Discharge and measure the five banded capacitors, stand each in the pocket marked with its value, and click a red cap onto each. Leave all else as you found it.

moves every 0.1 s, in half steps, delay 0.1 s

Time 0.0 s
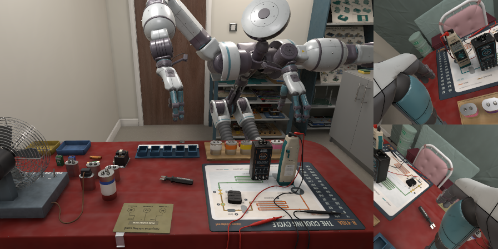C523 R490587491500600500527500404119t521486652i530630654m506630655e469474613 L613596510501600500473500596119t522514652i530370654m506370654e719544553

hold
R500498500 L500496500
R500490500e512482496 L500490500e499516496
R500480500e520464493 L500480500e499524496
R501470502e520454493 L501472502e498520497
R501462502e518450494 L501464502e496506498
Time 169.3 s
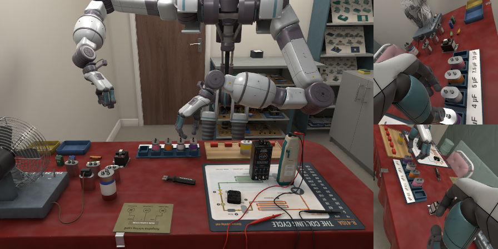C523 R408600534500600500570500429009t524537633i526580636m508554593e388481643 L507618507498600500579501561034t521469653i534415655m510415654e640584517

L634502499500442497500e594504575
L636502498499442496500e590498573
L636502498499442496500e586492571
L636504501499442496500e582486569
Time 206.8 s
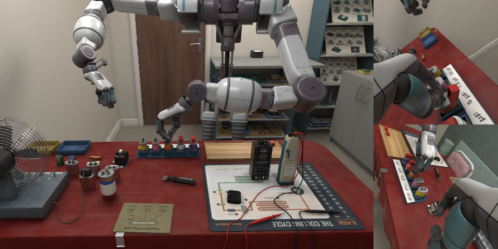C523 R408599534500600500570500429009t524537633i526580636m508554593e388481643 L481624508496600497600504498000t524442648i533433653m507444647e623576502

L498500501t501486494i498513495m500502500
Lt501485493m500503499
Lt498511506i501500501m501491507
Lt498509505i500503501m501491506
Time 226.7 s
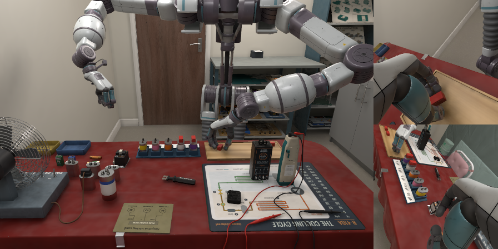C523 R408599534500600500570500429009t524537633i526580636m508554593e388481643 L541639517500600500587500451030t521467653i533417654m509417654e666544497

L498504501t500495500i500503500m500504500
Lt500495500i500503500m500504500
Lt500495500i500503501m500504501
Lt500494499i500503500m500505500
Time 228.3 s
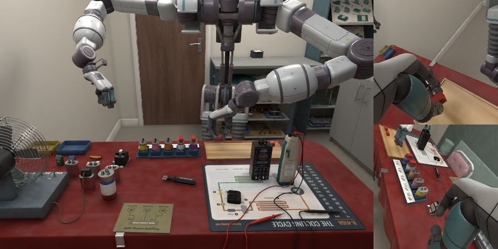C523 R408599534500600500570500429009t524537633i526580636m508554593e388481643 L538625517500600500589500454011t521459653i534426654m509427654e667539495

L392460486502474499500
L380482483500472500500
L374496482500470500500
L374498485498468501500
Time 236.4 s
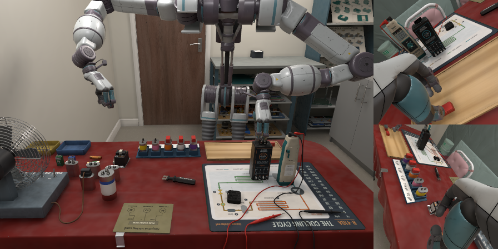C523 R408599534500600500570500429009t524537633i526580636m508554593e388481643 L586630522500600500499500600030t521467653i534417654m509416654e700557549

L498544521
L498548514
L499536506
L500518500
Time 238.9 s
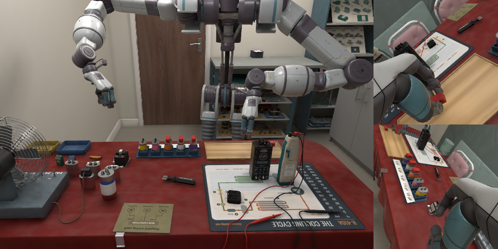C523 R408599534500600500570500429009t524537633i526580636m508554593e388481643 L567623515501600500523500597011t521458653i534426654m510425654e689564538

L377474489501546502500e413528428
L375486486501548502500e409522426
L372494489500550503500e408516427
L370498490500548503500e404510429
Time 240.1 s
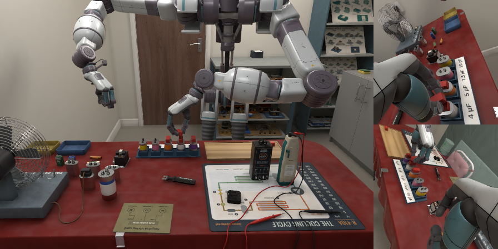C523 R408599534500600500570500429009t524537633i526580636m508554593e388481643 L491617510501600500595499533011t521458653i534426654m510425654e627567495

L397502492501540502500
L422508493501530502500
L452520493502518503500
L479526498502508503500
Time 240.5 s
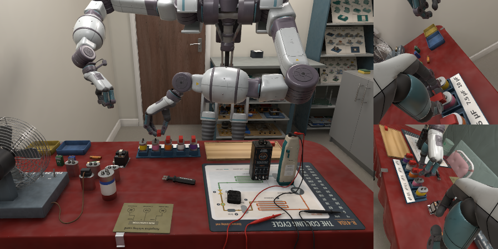C523 R408599534500600500570500429009t524537633i526580636m508554593e388481643 L469617509501600499600499505011t521458653i534426654m510425654e607560488

L494516499
hold
hold
hold
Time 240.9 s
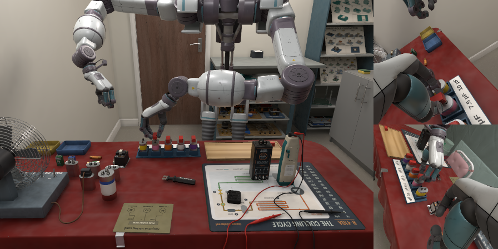C523 R408599534500600500570500429009t524537633i526580636m508554593e388481643 L466620508500600500600500501011t521458653i534426654m510425654e604561489

L500502500498496501500
L501504502498490501500
L502504503500488503500e506512508
L501504502500490503500t506467486m498517492
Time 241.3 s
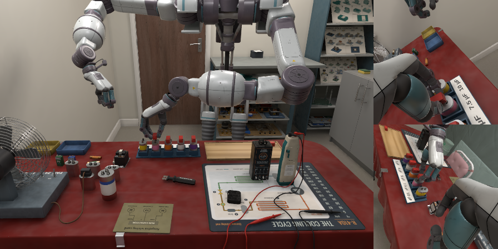C523 R408599534500600500570500429009t524537633i526580636m508554593e388481643 L466621508499600500600501504011t521458653i534426654m510425654e605562490

L502502499498494501500
hold
hold
hold
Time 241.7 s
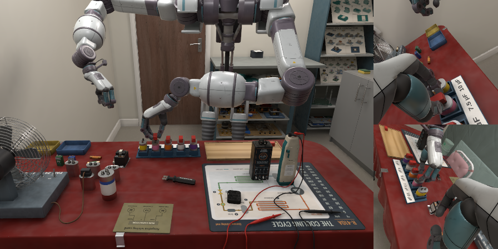C523 R408599534500600500570500429009t524537633i526580636m508554593e388481643 L467621509498600499600502509011t522458653i534426654m510425654e606564490

L500502500
L500504500
L500506500
L500508500
L500510500
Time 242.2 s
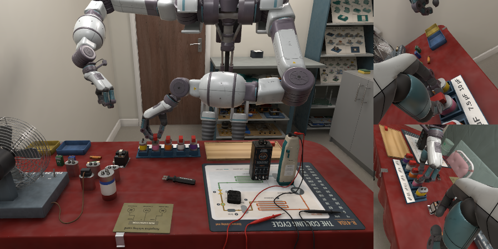C523 R408599534500600500570500429009t524537633i526580636m508554593e388481643 L467622509498600499600502509011t522458653i534426654m510425654e606564491

L500510500
L500508500
hold
hold
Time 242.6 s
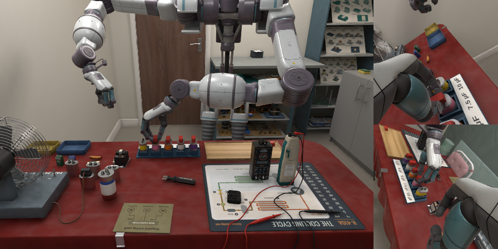C523 R408599534500600500570500429009t524537633i526580636m508554593e388481643 L467624509499600499600502509011t522458653i534426654m510425654e606565491

hold
L498506501
L500514500
L500518500
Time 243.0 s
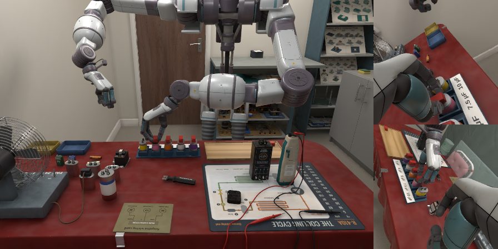C523 R408599534500600500570500429009t524537633i526580636m508554593e388481643 L466625509498600499600502509011t522458653i534426654m510425654e606565491

L500518500
L500522500
L502526499
L502526499t504467486m498516493
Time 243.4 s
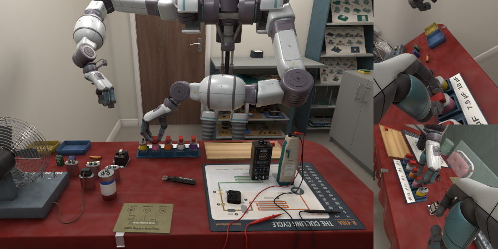C523 R408599535500600500570500429009t524537633i526580636m508554593e388481643 L466625509498600499600502509011t521458653i534427654m510426654e606566492

L503528500
hold
hold
L502514499t503474491i497512496m499512495
L502502499t501491498i499504499m500504499
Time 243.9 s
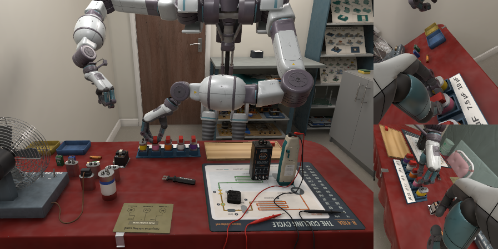C523 R408599535500600500570500429009t524537633i526580636m508554593e388481642 L466626509497600499600503509011t521458652i534427654m509426653e606566492

L502500499t500501500i501500500m500501500
Li501500500m500500499
Lt500500499i500499499m500499499
L502498499t500500499
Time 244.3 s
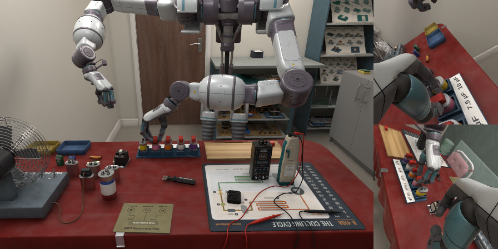C523 R408600534500600500570500429009t524537633i526580636m508554593e388481643 L466625509498600499600502509015t521461653i535425654m510425654e606566492

L500478500t500502500i500497500m500497500
L503454500t500506500i500493500m500493500
L527440502500492500500t500507501i500493501m499493501e525478486
L558446504502482499500t500505501m499496501
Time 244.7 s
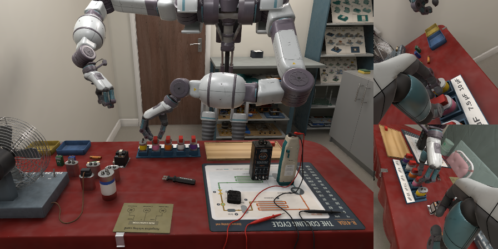C523 R408599534500600500570500429009t524537633i526580636m508554593e388481643 L467621509498600499600502509021t521463653i534422654m510421653e606564491

L595468507502470499500
L620492510500462500500t501500500
L637506513500458500500i499500500e625532547
L637506510500458497500e624522552
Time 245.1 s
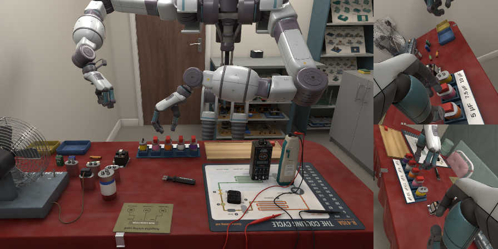C523 R408600534500600500570500429009t524537633i526580636m508554593e388481643 L483614510498600499596502527030t521468653i534417655m509417654e622566494

L636508511500458497500e620516557
L636510511500458497500e618514564
L637512513500458497500e618508567
L637508510500458497500e616500571
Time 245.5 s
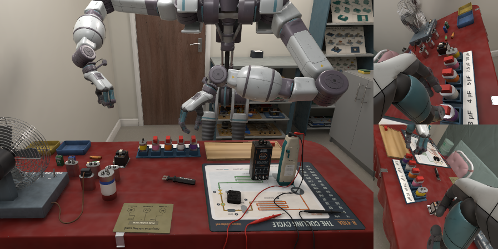C523 R408599534500600500570500429009t524537633i526580636m508554593e388481643 L511615512498600499584502554030t521467653i533417655m509417654e647570505

L637508510500456497500e612490573
L638510511500456497500e611482575
L636510508500458497500e609470576
L637510503500458497500e608458574
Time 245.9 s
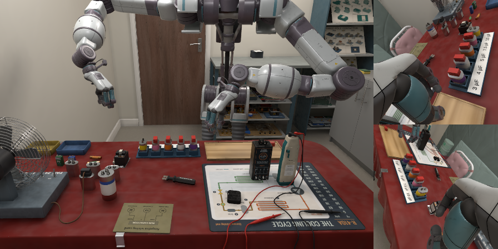C523 R408599534500600500570500429009t524537633i526580636m508554593e388481643 L538616514498600499564501577030t521467653i533417655m509417654e671568520

L638510477500456497500e604440565
L638510451500456497500e598424557
L640508443500458497500e592414553
L637508453500458497500e581414552
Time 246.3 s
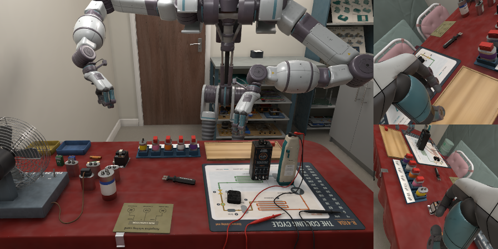C523 R408599534500600500570500429009t524537633i526580636m508554593e388481643 L566617510499600500539501592030t522467653i533417655m509417654e693556533

L637510470500458497500e574416552
L631510485500458497500e564418552
L606532525500466497500e547444550
L574550562499476498500
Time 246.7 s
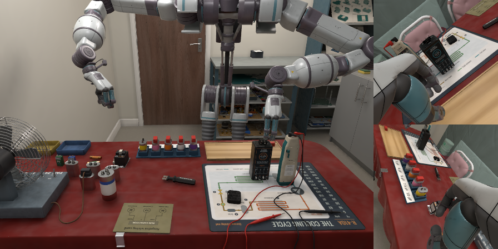C523 R408600534500600500570500429009t524537633i526580636m508554593e388481643 L593619503499600500510500599030t522467653i533417655m509417654e708538544

L539560586
L513548578500496500500
L499528548
L497512520
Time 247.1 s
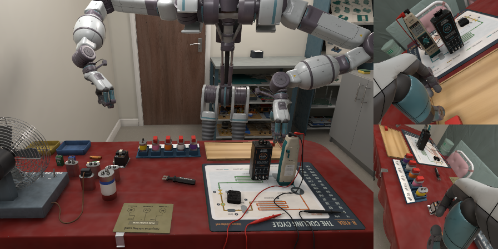C523 R408599534500600500570500429009t524537633i526580636m508554593e388481643 L603629516499600500499500600030t522467653i533417655m509417654e712536552

L498502501
hold
hold
L499504508
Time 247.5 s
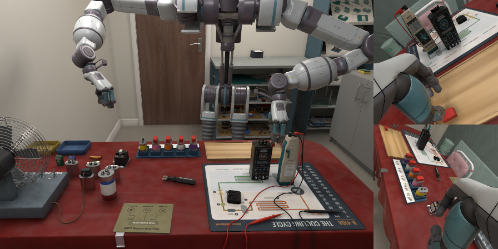C523 R408599534500600500570500429009t524537633i526580636m508554593e388481643 L603630519499600500499500600030t522467653i533417655m509417654e712537553

L499510518499498498500
L498528531
L496542535
L498544527
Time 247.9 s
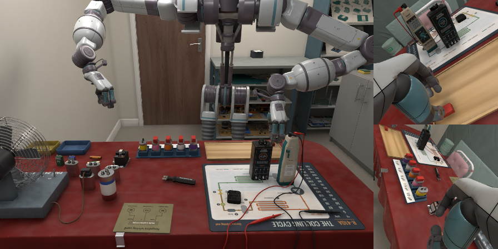C523 R408599534500600500570500429009t524537633i526580636m508554593e388481643 L603631521500600500499500600030t522467653i533417655m509417654e711540554

L498534511
L500520500
hold
hold
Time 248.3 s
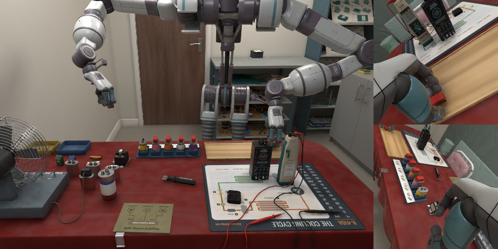C523 R408599534500600500570500429009t524537633i526580636m508554593e388481643 L602639525500600499498501600030t521468653i533417655m509417654e710544556

Lt500498500i500502500m500501500
Lt500495500i500505500m500505500
hold
Lt500495500i500506500m500505500
L502502499t500495500i500506500m500505500
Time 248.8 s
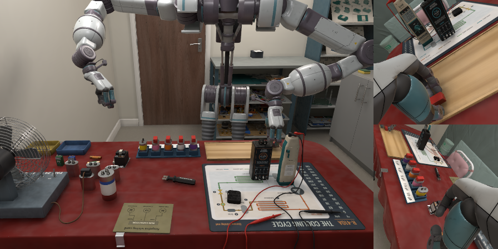C523 R408599534500600500570500429009t524537633i526580636m508554593e388481643 L602639525500600500498500600024t521466653i533421655m509421654e710544556

L502502499500500500500t500494500i500506500m500505500
Lt500494500i500506500m500505500
Lt500498500i500506500m500505500
Lt501491497i500504498m500503498
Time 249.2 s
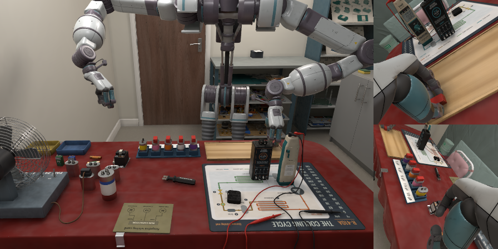C523 R408599534500600500570500429009t524537633i526580636m508554593e388481643 L602639525500600500499500600015t521463654i534427655m509426655e710543556

Lt502477493i498509496m499508496
Lt504465486i497514493m499512493
Lt504464485i497516493m499514492
L499498498i497517493m499516492
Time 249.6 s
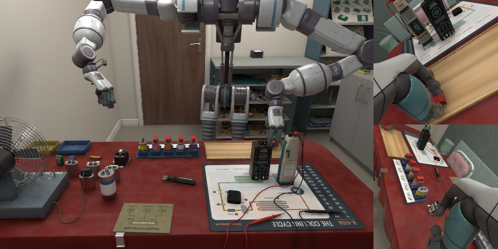C523 R408599534500600500570500429009t524537633i526580636m508554593e388481643 L602639525500600500498500600012t521460653i533428655m509427654e710544556

L499480498i497518493
L491458492500502500500t504466486
L467444462500510500500e494492469
L435444434500520500500
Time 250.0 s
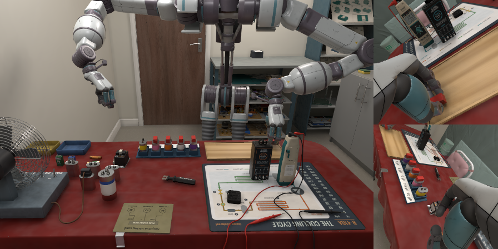C523 R408599534500600500570500429009t524537633i526580636m508554593e388481643 L602636524500600500499500600011t521459653i534428655m509427654e711542556

L406450428500528500500
L388454447500532500500
L382458469500536500500e435558434
L380460483500536500500e430554430
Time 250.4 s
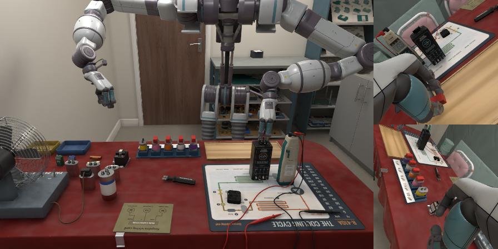C523 R408599534500600500570500429009t524537633i526580636m508554593e388481643 L585625512500600500516500599011t521459653i534428655m509427654e703549545

L378464494501538502500e423554430
L373472500501538502500e414558432
L372484499501538502500e407554432
L368490494500538503500e400546430
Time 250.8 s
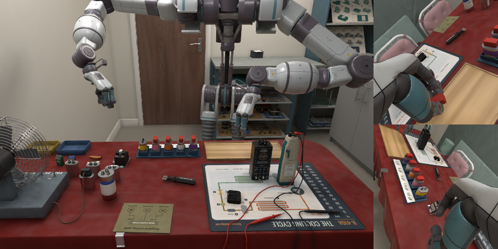C523 R408600535500600500570500429009t524537633i526580636m508554593e388481643 L561618511501600501541499591011t521459653i534428655m509427654e687561531

L369496495500540503500e397538432
L369500498500540503500e395532433
L368498497500540503500e391522434
L368500497501540502500e389512435
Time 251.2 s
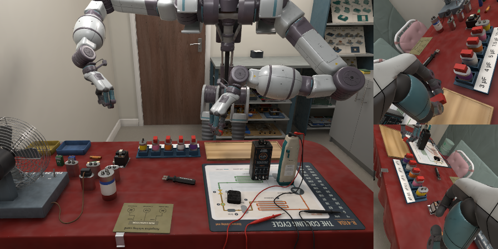C523 R408600534500600500570500429009t524537633i526580636m508554593e388481643 L534617510500600500565500576011t521459653i534428655m509427654e666569516

L370500497501540502500e387506439
L369500495501538502500e388498444
L370502497501538502500e386494448
L368500497500540503500e384486449
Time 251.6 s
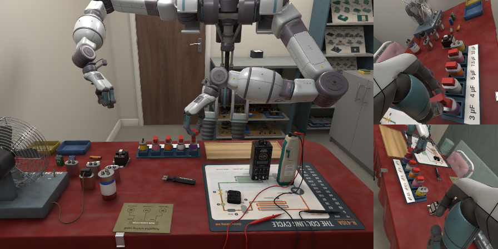C523 R408600534500600500570500429009t524537633i526580636m508554593e388481643 L507617510501600500583499555011t521459653i534428655m509427654e642571504

L369502498500540503500e385482453
L369500495501538502500e383476457
L371500494502538503500e381470464
L372500496502538503500
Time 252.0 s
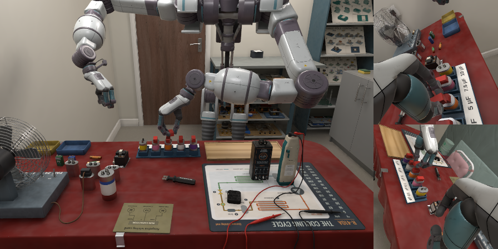C523 R408599534500600500570500429009t524537633i526580636m508554593e388481643 L484617509501600499594499533011t521459653i534428655m509427654e618567494

L385502496500534503500
L403504497500528503500
L435514496501520502500
L465524496502510503500
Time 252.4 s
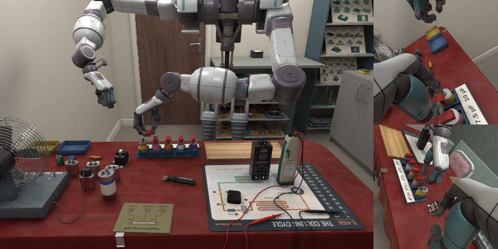C523 R408600534500600500570500429009t524537633i526580636m508554593e388481643 L457617509501600499600499506011t521459653i534428655m509427654e595561489

L488522497
L499512498500500503500
hold
hold
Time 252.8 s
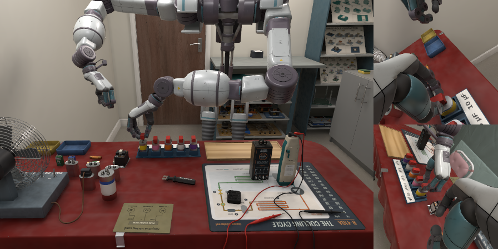C523 R408599534500600500570500429009t524537633i526580636m508554593e388481643 L452621508500600500600500501011t521459653i534428655m509427654e590561490

Lt505466486
hold
hold
L500502500501498502500
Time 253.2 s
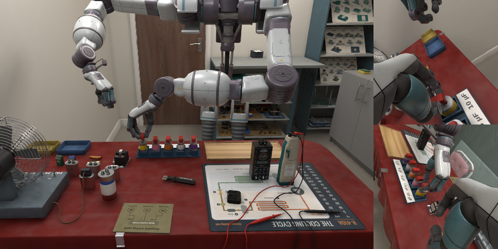C523 R408599534500600500570500429009t524537633i526580636m508554593e388481643 L452621508500600500600500501011t522459653i534428655m509427654e591561490

L498504501501494502500
L498506501501492502500
L498504501501492502500
hold
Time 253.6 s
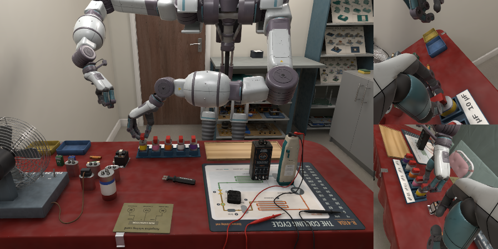C523 R408599534500600500570500429009t524537633i526580636m508554593e388481643 L452621508499600500600501505011t522459653i534428655m509427654e591563491

L500502500
hold
hold
hold
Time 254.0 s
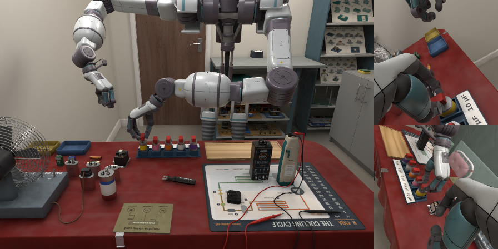C523 R408599534500600500570500429009t524537633i526580636m508554593e388481643 L452622509498600501600502507011t522459653i534428655m509427654e591564492

L500502497
L502504496
L500508497
L500508500i496519492e499496498
L500508500
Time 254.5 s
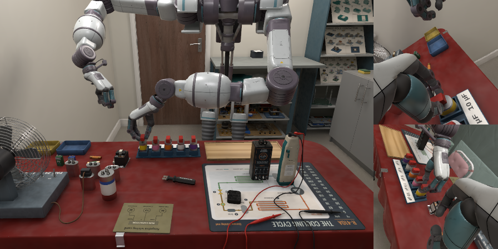C523 R408599534500600500570500429009t524537633i526580636m508554593e388481643 L452622508498600501600502507011t522459653i534428655m509427654e592564492

L500506500
L501506502
hold
hold
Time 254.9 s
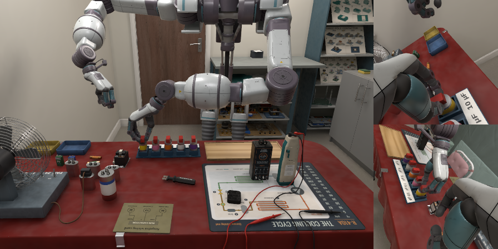C523 R408600534500600500570500429009t524537633i526580636m508554593e388481643 L452624508498600501600501507011t522459653i534428655m509427654e592564492

hold
L500506500
L500514500
L500518500
L500518500
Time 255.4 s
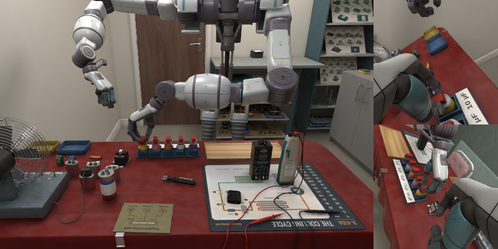C523 R408599534500600500570500429009t524537633i526580636m508554593e388481643 L452625508498600501600502507011t522459653i534428654m509427654e592564492

L500522500
L500526500
L502526499t504465486i496517493
L503528500
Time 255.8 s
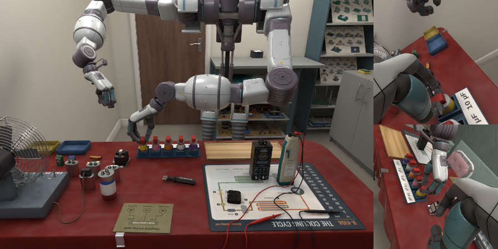C523 R408599535500600500570500429009t524537633i526580636m508554593e388481643 L452625508498600501600502506011t521460653i534429654m509427653e591564492

hold
hold
L502514499t503473490i498513495m499512495
L502502499t501491498i500505499m500504499
L500500497t500501500i500500499m500501500
